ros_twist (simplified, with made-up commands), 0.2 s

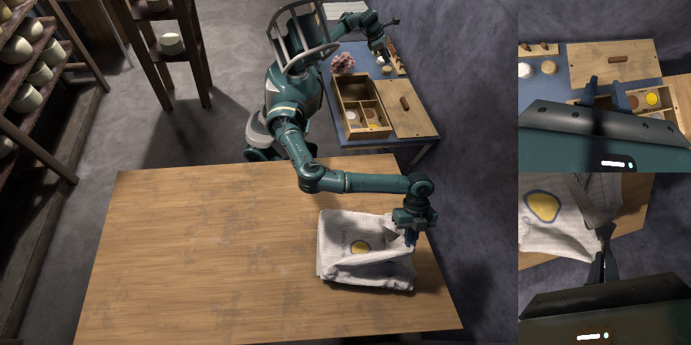R 529 -576 221, 24 -50 -83, 95 29 11, 5. L 409 248 296, 65 0 -76, -1 -100 0, 26. Base. Camera 156 -938 1060, -16 50 -85, 96 27 -3

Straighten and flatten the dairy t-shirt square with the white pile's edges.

right_twist: {linear: {x: 0.059, y: -0.054, z: -0.055}, angular: {x: 0.04, y: -0.13, z: 0.00}}
right_gripper: {position: 0.006}
left_twist: {linear: {x: 0.000, y: 0.000, z: 0.000}, angular: {x: 0.00, y: 0.00, z: 0.00}}
left_gripper: {position: 0.026}
cmd_vel: {linear: {x: 0.000, y: 0.000}, angular: {z: 0.00}}
